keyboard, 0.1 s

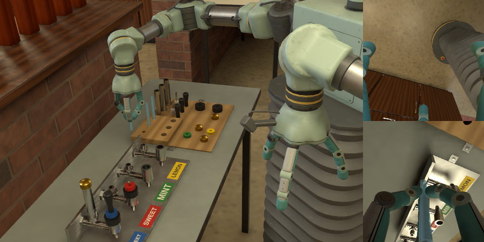R -212 686 1211, -2 100 -7, 88 -1 -47, 6, tips 0 -11 146, 10 6 146, -10 6 147. L 178 495 622, 0 100 0, -50 0 87, 142, tips 0 82 147, 71 -41 147, -71 -41 147. Base. Camera 849, -3 51 86, 100 6 0

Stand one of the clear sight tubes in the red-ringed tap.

R> a3 r1 s22 k1 x6
